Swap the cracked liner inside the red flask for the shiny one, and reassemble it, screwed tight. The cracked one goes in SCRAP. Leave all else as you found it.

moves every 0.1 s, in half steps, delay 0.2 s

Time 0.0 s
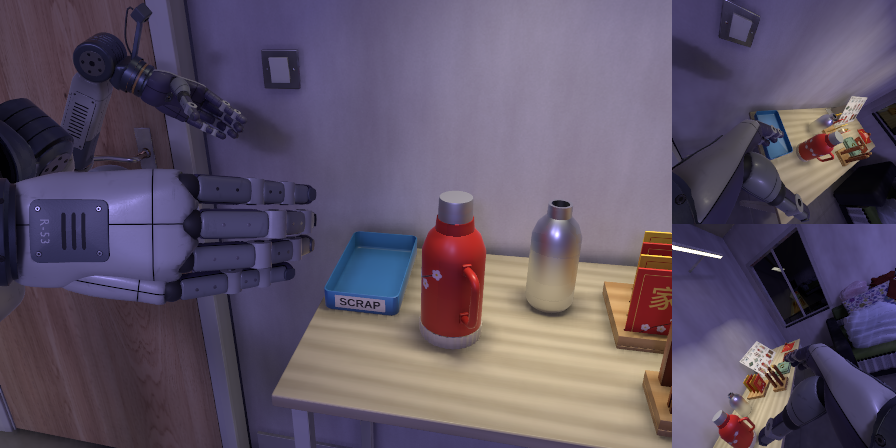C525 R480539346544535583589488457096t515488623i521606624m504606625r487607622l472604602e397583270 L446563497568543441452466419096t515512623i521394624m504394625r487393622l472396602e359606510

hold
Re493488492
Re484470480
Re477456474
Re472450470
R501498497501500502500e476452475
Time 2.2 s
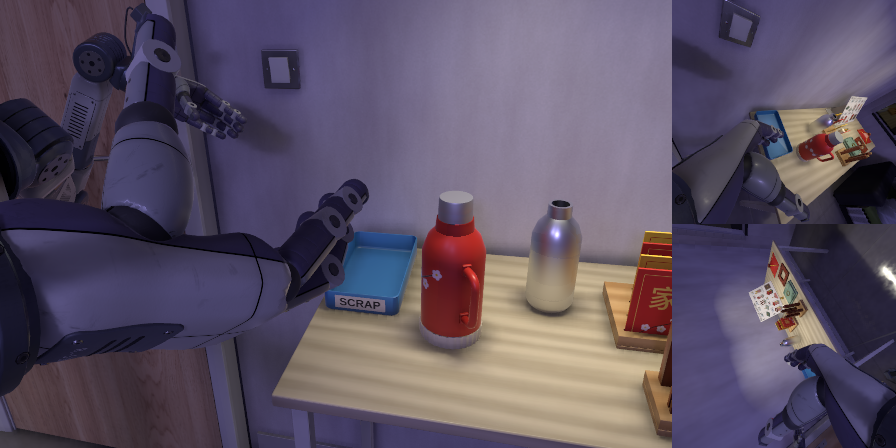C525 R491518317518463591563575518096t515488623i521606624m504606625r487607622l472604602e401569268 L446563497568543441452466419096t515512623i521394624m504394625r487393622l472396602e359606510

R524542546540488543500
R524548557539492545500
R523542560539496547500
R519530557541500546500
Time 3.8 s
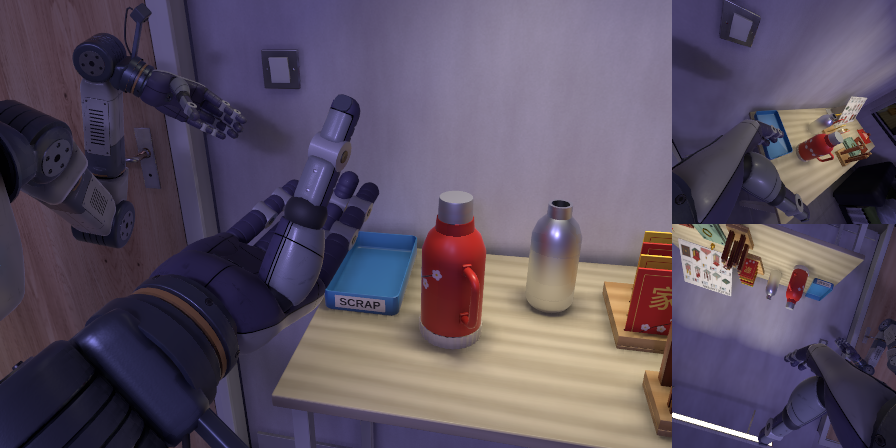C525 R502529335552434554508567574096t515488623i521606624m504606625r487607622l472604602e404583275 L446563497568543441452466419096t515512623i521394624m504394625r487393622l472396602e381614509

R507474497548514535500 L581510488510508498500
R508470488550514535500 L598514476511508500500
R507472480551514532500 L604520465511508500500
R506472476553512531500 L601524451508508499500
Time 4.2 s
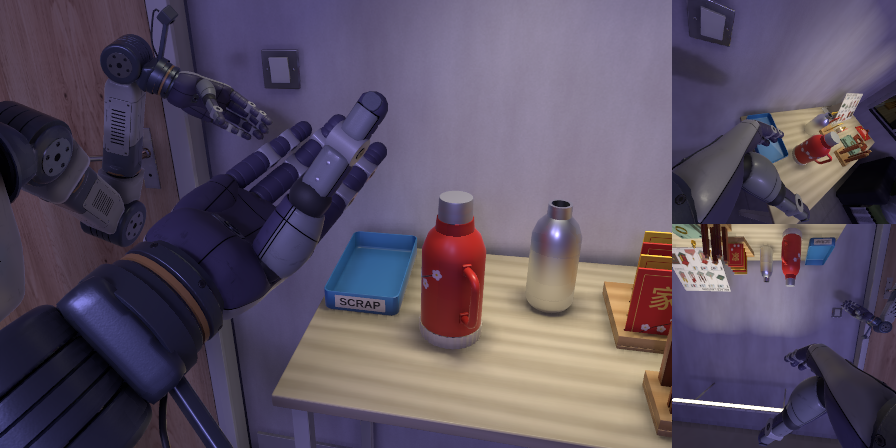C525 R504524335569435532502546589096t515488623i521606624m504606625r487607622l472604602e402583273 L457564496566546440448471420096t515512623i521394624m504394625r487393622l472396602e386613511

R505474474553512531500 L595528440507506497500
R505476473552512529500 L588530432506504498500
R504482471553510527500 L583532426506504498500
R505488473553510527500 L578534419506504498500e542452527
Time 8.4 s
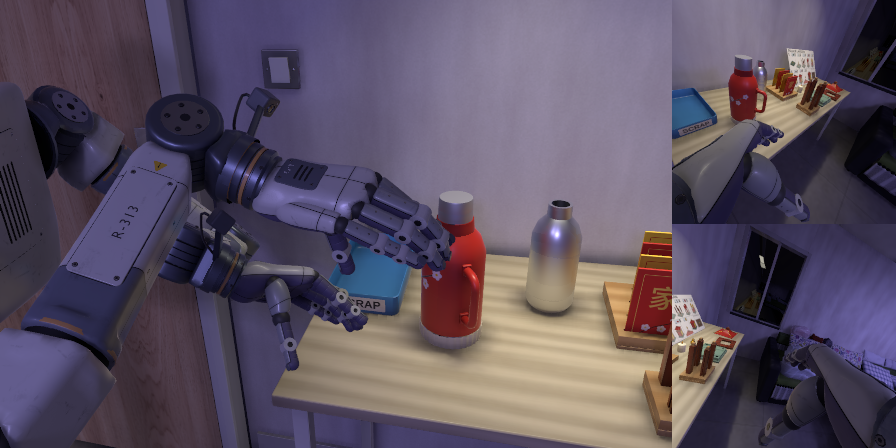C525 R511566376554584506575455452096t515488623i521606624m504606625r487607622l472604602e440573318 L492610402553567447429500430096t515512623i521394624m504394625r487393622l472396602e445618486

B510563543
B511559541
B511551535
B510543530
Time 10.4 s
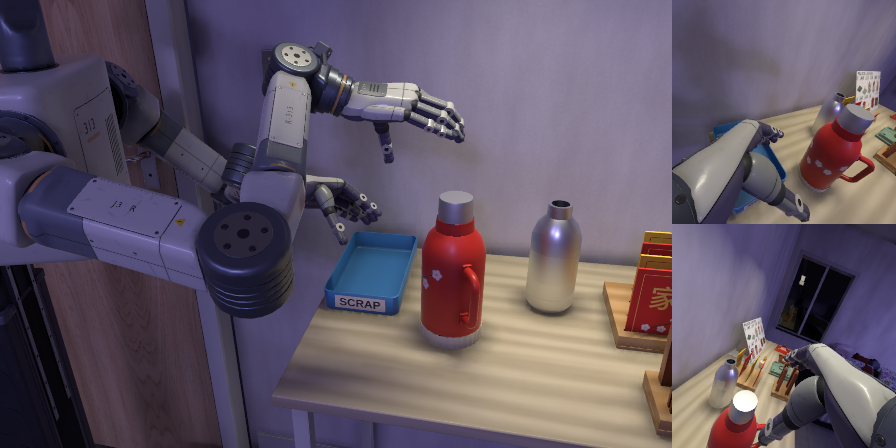C525 R530567463551584519585455471096t515488623i521606624m504606625r487607622l472604602e474573386 L506611485564567461448500415096t515512623i521394624m504394625r487393622l472396602e440618551

R530532516509530518500 L545558478495498476500e482514498
R531532514510532520500 L551568476494498474500e485514493
R531532514508532521500e512486553 L552568474494498474500e488514485
R528532513508532521500e511474547 L546564476493498477500e490516478
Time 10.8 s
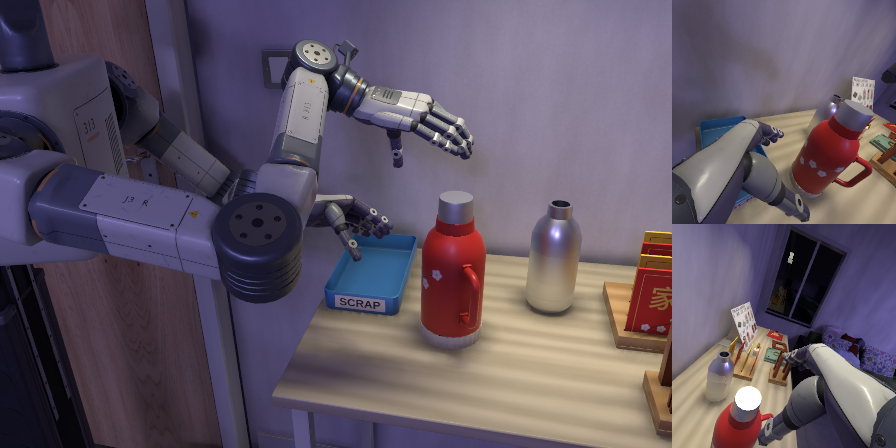C525 R534572466544588515583466455096t515488623i521606624m504606625r487607622l472604602e476573396 L512619482571559461449504414096t515512623i521394624m504394625r487393622l472396602e437621550

R528530513507530519500e510468543 L538552481495498481500e494512479
R524530512506526517500e508468538 L528540485496498484500
R521524509508522514500e506472532 L522528490498498490500
R513514506505514509500e503482518 L513516495498500494500
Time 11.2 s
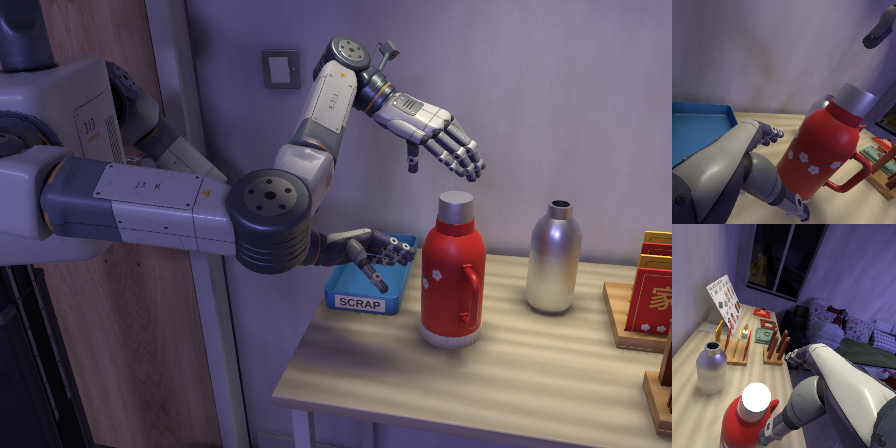C525 R539578468535593512575479438096t515488623i521606624m504606625r487607622l472604602e478569406 L521630477579546460452508413096t515512623i521394624m504394625r487393622l472396602e436623547

Re502492510
hold
hold
hold
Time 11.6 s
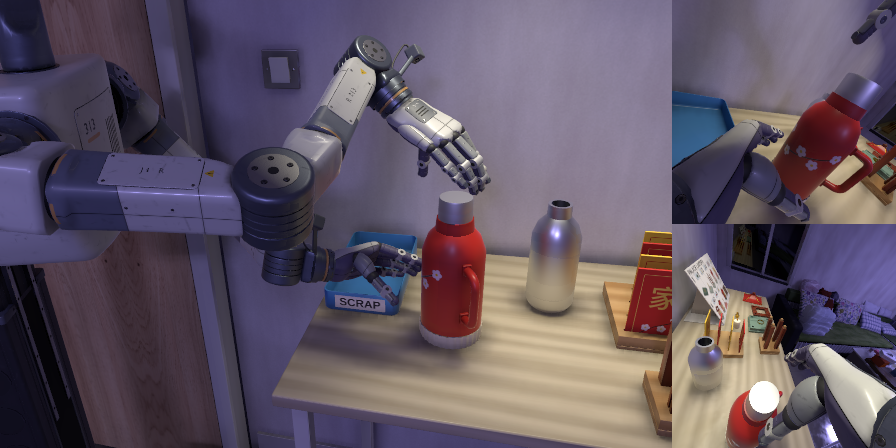C525 R543583470529595511568488427096t515488623i521606624m504606625r487607622l472604602e479565411 L525635475582540460453510413096t515512623i521394624m504394625r487393622l472396602e436624545

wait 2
Lt500503499i500496498m500498499
Lt500511495i500486493m500492496r500495498l500498499
Lt500518489i500481488m500485491r500489494l499493495
Lt504521485i500480486m500484489r500480487l498485488
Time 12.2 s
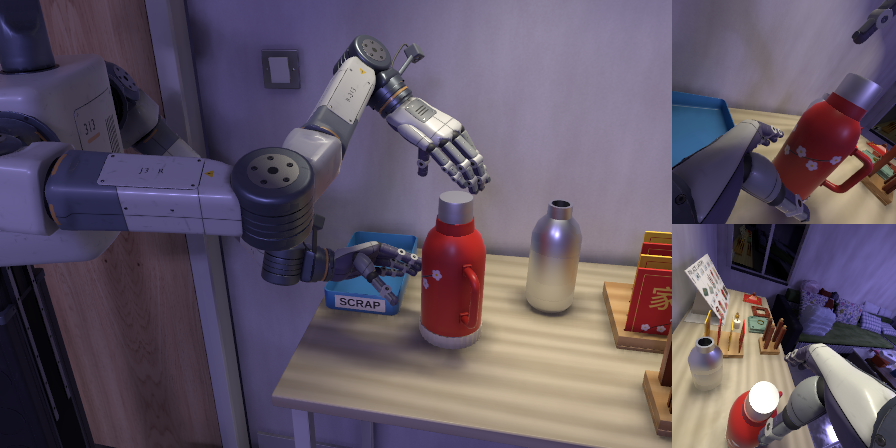C525 R543582470529595511568488427096t515488623i521606624m504606625r487607622l472604602e479565410 L525634476582540460453510413096t515513623i521394624m504393625r487393622l472396602e436624545

Lt500514488i500486488m500485488r500485488l498484485
Lt500507493i500493492m500489491r500492493
Lt497502497i500497496r500494494
Lt499501499r500495496
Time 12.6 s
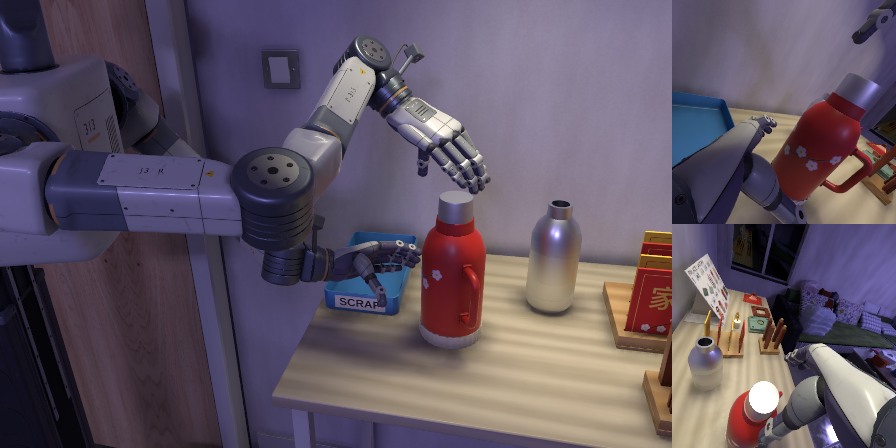C525 R543583470529595511568488427096t515488623i521606624m504606625r487607622l472604602e479565410 L525634476582540460453510413096t517534609i521373611m504376614r487376611l470383592e436624545

R502502499499500503500t500505501i500495501m500495500r500495500l500497502 Lt499496504i500504504m500505505r500504504l501502502
R508510505494502513500e502482521 Lm500506505r500505504
R515520511490502525500i500493501m500495500r500495500l500497502e502466540 Lt500496504i500504504m500506504r500506504l501502502
R520528518489502532500t500504500m500495500r500495500l500496502e499466560 L500500500t500496504i500505505m500506504r500504503
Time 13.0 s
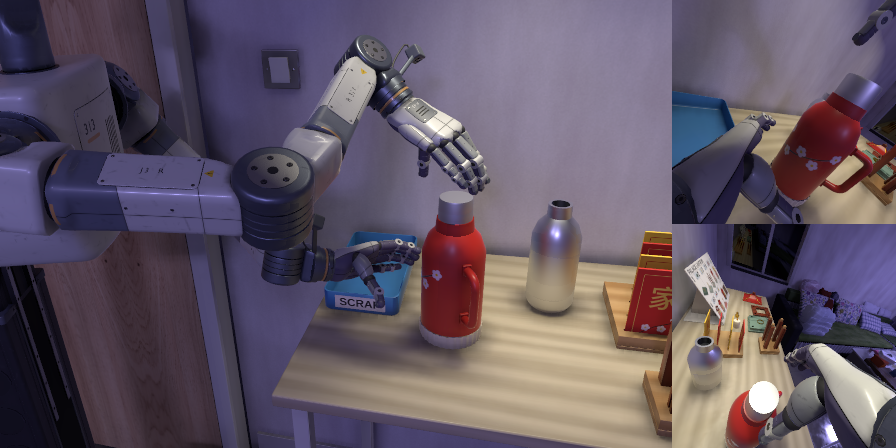C525 R543583470527596511568489427096t515491624i521602625m504604625r488604622l472603603e479565411 L525634475582540460453510413096t515534608i521372609m504372611r487373608l471382591e436624545

R517532517489504532500t500507501m500499500e496468568 Lt500496503i500505504m500504503e499500498
R514542514489510528500t500519502i500492501m500496500e492476569 Lt500496502
R512552508492518518500t500501500i500500499m500498500e490484564 Lt500499500i500503501
R506558504497522510500t500496499i500501499e491492549 Lt500496502i500504502m500502500e500500500
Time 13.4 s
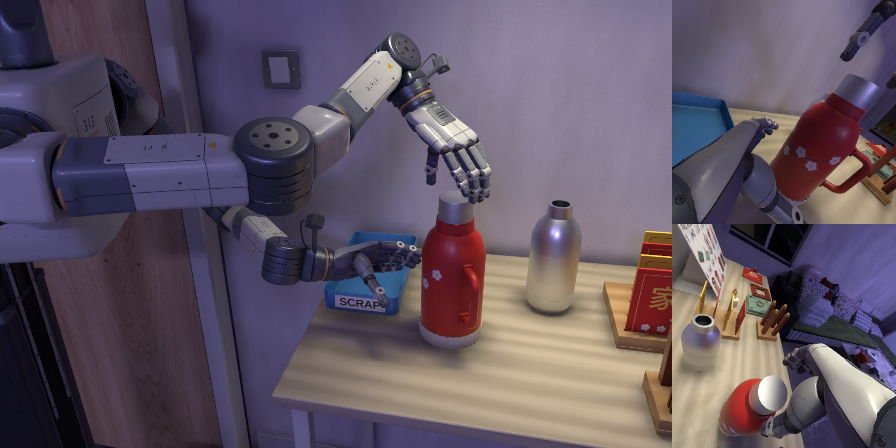C525 R546589472506600503567498426086t515497625i521597626m504599625r488598622l472598605e479559421 L525634475582540460453510413096t515529613i521378615m504379616r487378612l472383593e435623544

R503560501499524503500i500504499e493500537 Lt500500501i501500500m500500501
R499552498500522500500e495500526 Lt500498501i500502501m500502501
R500538500500516500500e494500524 Lt500489505i500506503m500504502
R502518499500508500500 Lt500500499i500499499m500499499
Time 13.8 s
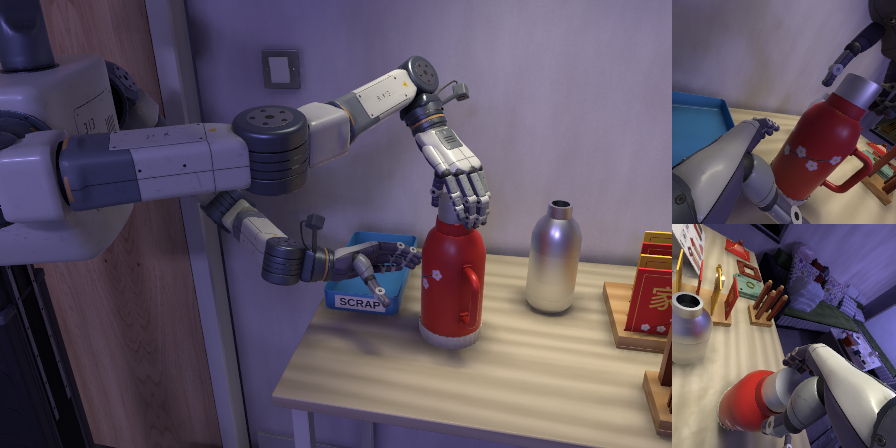C525 R547601473500600499555500417085t515497624i521597625m504597625r488598622l472598606e477557432 L525634475582540460453510413096t515527615i521381616m504380617r487379612l472383593e435624544

R500506500 Lm500498499
Lt500506497
Li500498499
hold
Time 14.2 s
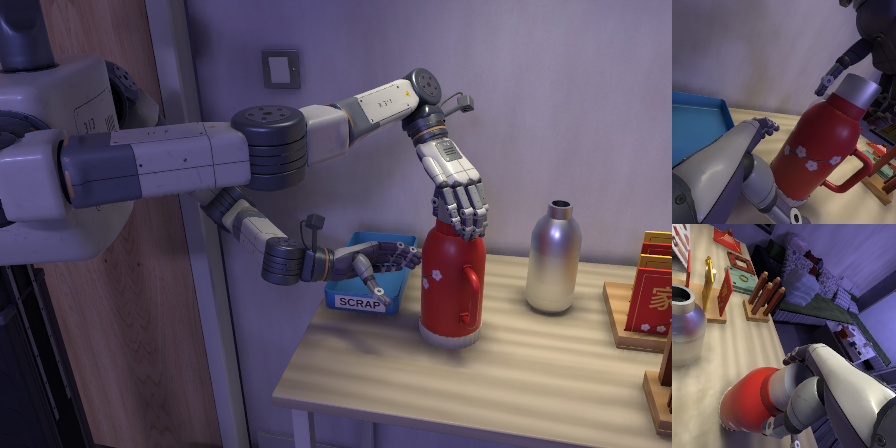C525 R547604473500600500551500414086t515497624i521597625m504597625r488598622l472598606e476557435 L525634475582540460453510413096t514525615i521381615m504380616r487379612l472383593e435624544

Rt500513500i500487500m500488500r500488500l501494503
hold
Rt500512500i500488500m500488500r500489500l500493503
Rt500511500i500487500m500488500r500488500l500488502
Rt500501500i500499500m500499500r500493500
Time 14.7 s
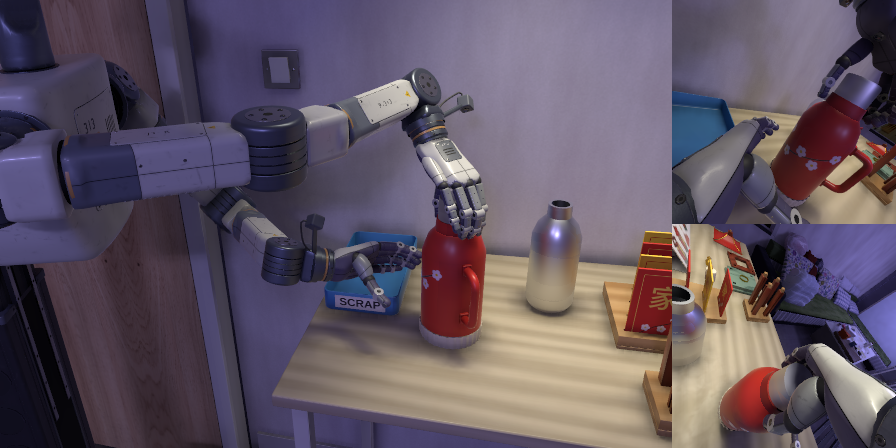C525 R547604473500600500551500414067t515506624i521587625m504588625r488589622l473594607e476557435 L525634475582540460453510413096t515526614i521380615m504380616r487379612l472383593e435624544

Rt501521498i500490499m500497499
Rt503543490i499480497m500492498
Rt505556480i499471494m500486497
R502496499t505553481
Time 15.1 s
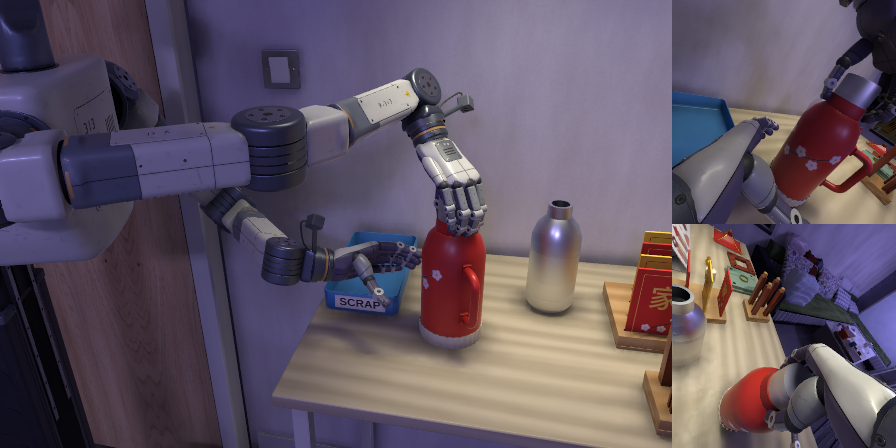C525 R547604473500600500551500414059t515509624i521582625m504583625r488579622l473582610e476557435 L525634475582540460453510413096t515526614i521380615m504380616r487379612l472383593e435624544

R501490497t505554478i499466491m501480495r500496500l500496500
R501486491i499465491 L507504495
R499486481 L517512487
R499490468t505552479r500493498 L529522476
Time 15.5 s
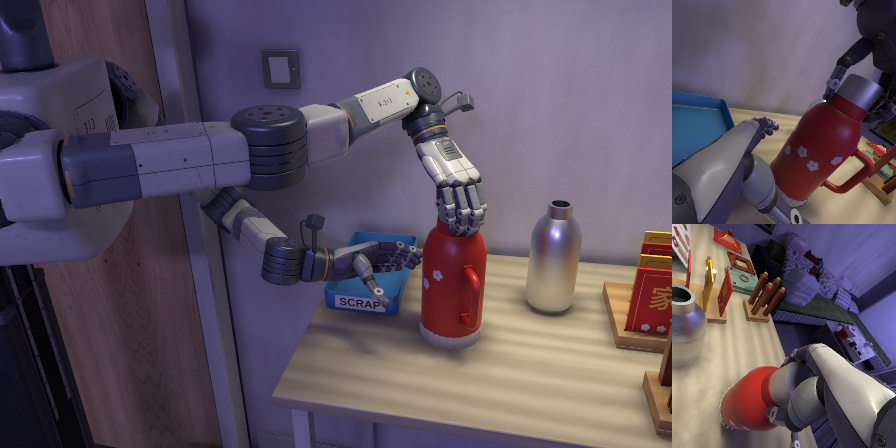C525 R547604473499600500551500414055t515514625i521583625m503584625r488579622l473581610e476557435 L525634475582540460453510413096t515526614i521380615m504380616r487379612l472383593e435624544

R500490460t505550481i499467492m501481495 L541532467
R502492461t504547483i499469493m501482496r501494499 L548538463e525492448
R501494468t503544485i499470494r501496500 L548540463e526490445
R498500479t503542487i499472495m500484497 L542536469502500499500e521490449
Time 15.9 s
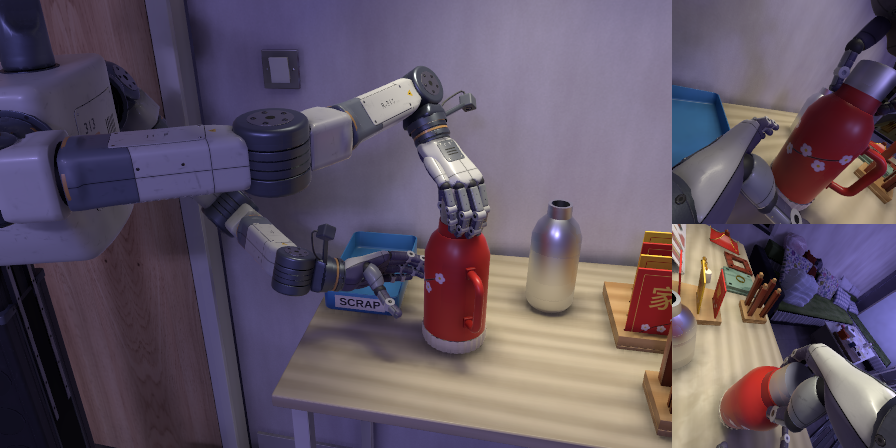C525 R547603469500600500551500414055t515514625i521583625m504584625r487576621l473578610e478557428 L530638472582540460452510413096t515526614i521380615m504380616r487379612l472383593e438624538

R497504493t503541488i498473495 L530530478e514492458
R497506499t502540488 L523528483e511494466
R499506503t502539489i499474495m501485497 L520528486e509496469
R500502500r500497500 L517528489e506496472
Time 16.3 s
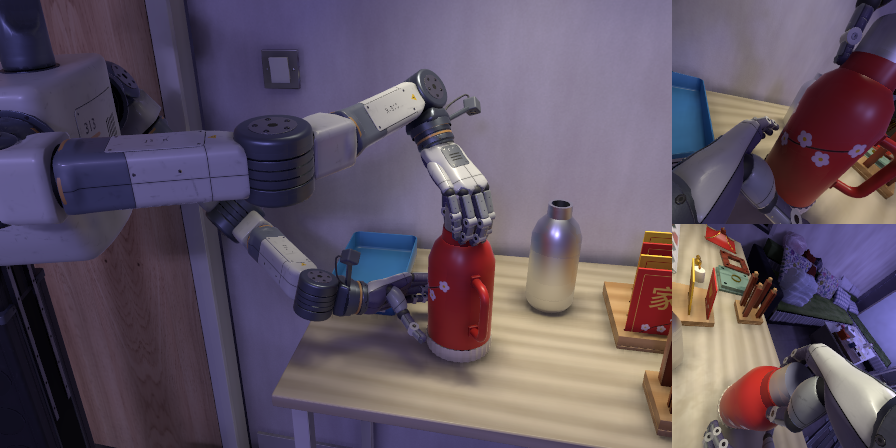C525 R547603463500600500551500414056t516513625i522583626m504584626r487576622l473578610e479557422 L540646465583540460453511413096t515526614i521380615m504380616r487379612l472383593e442622529

R498500501t502541488i499473495m501485497 L516526492e505494474
Rt502543486i498472494m500484496 L511520494e505496479
Rt502545485i498471494r501498500 L506512498e503498490
Rt503546484i499470493m501483496
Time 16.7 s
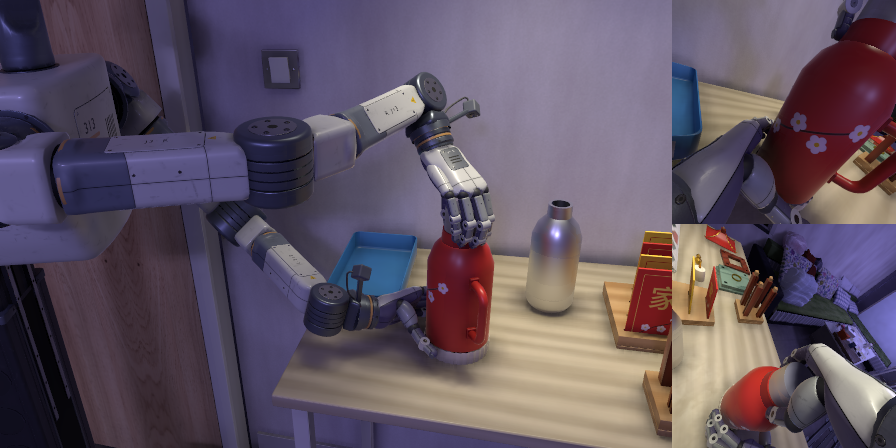C525 R547604463500600500551500414056t516513625i522583625m504584626r487575622l473578610e479558423 L544651463583540460453511413096t515526614i521380615m504380616r487379612l472383593e444621523

Rt503547483i499469493
hold
R500500500
Lt492501500m500508507r499508507
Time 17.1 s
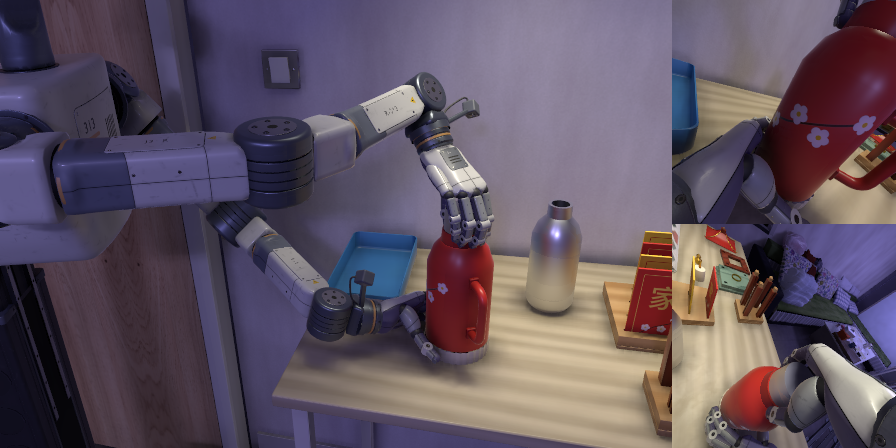C525 R547604463500600499551500414055t516513625i521583625m504584625r487576622l473578610e479558423 L545654462582540460453511413096t515526614i521380615m504380616r487379612l472383593e444621521

Lt482492503m500516506r500520508
Lt484482506m500520505r499522507
Rt502546484i499470493m500483496 Lt492475507m499519504r498523505
Lt501471507m500498503r500498502
Rr501496499 Lt505461507m500507503r501506501
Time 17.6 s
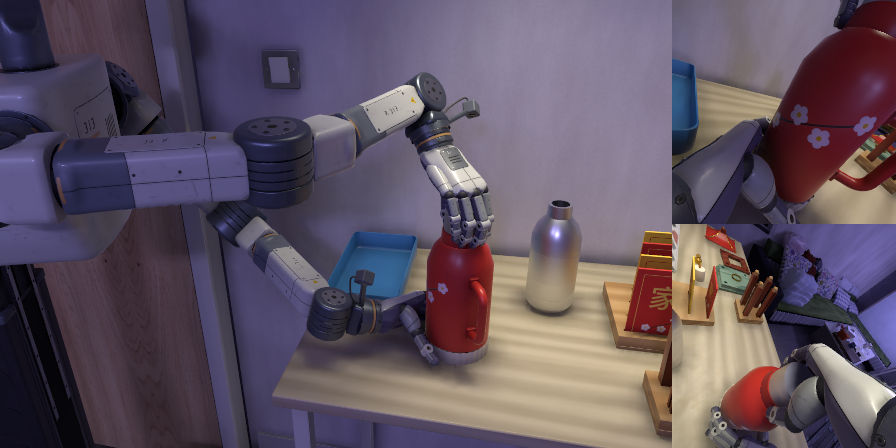C525 R547604463500600499551500414055t515513624i521583625m504584625r487576622l473578610e479558423 L545654462583540461453511413096t500519617i521380615m504391622r487395620l472383593e444621522

L499500496t505456506m501522501r502518501
Lt504463505m500529501r501524501
Rt503545485i498471494 Lt503464504
Lt501462505m500526502r500521502
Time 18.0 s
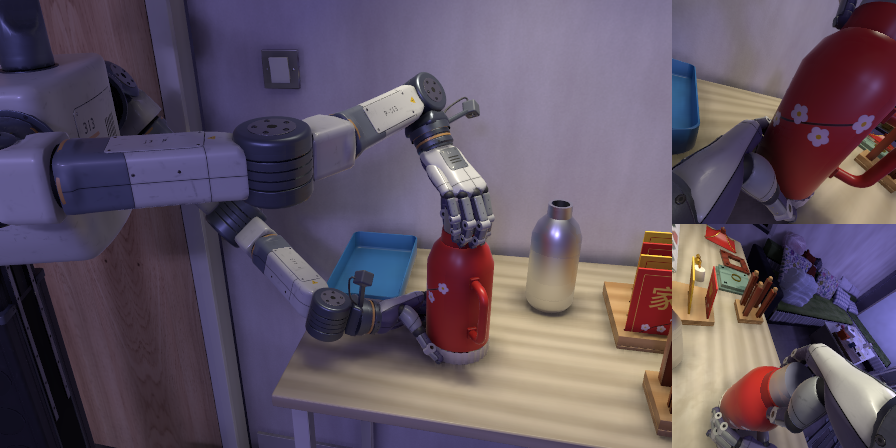C525 R547604463500600499551500414055t515513624i522583625m504584625r487575622l473578610e479558423 L544654462582540461453511413096t500508621i521380615m504388623r487392620l472384593e444621521

Lm501525502
Lr501520502
L502500499
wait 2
R500504500
R500506500500498500500
R498506501500490500500
R498506501500482500500
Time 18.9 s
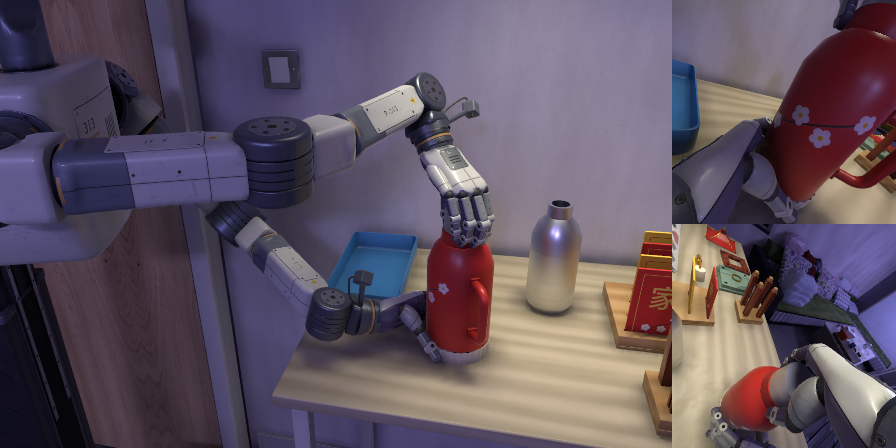C525 R547604463500600499551499414056t515513624i521583625m504584625r487576622l473578610e479558423 L544654462582540460452511413096t499510621i521380615m504390624r486394620l472384593e444621522

R498506501501474502500
R500504500501470502500
R498504501501466502500t498546484i500469493r501499500
R498504501500464500500t495546484r500501500e503496456
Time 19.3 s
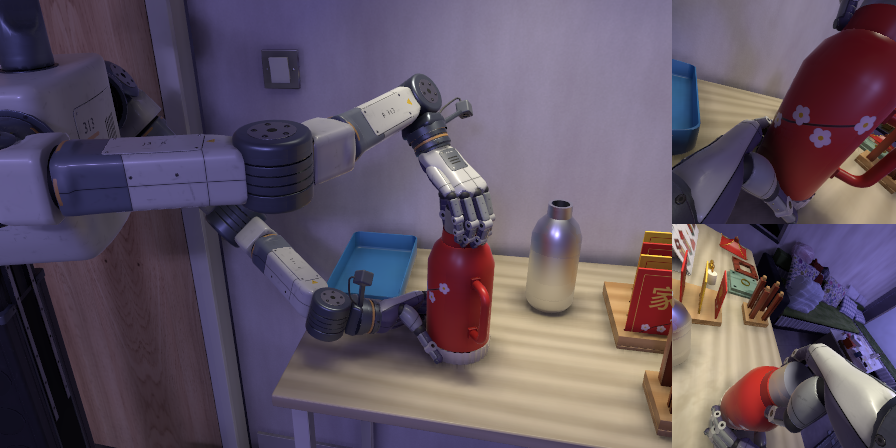C525 R547604463500600499560499420055t519513624i520583625m503583625r488574621l473578610e479558419 L544654462583540461453511413096t500510621i521380615m503390624r486394620l472384593e444621521

R499504503500462500500 Le501500502
R499504503501456502500t490545484
R499504503501448502500t489545485i501469494m503486497r500497500
R497506499500436500500
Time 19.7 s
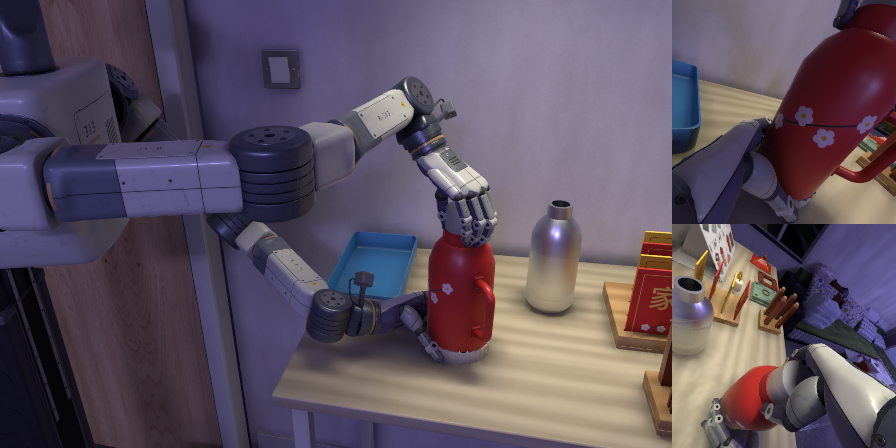C525 R547604463500600499576499435054t524514624i520584625m502582625r488575621l473578610e479557411 L545654462583540462454512412096t501509621i521380615m503389624r486394620l472384593e444622521

R496506500501422502500t489545485
R497506499501408502500
R496506500501398502500t500545485m501482497r501492498
R495504498501396502500e482512430
